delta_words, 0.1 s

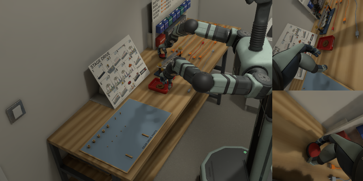R 116 1187 1920, 0 100 0, -60 0 80, 51, tips 13 5 105, 20 69 105, 5 69 106, -9 34 55. L 107 1064 1398, 0 100 0, 37 0 -93, 40, tips 13 -13 105, 20 -65 105, 6 -66 106, -9 -34 55. Base. Camera 1203, -4 62 79, 100 7 0

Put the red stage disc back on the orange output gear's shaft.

R right 0 close 17t501522498i499491499m500491498r500500498 L right 0 open 1t500501500i500500500m500500500r500500500 B500500500
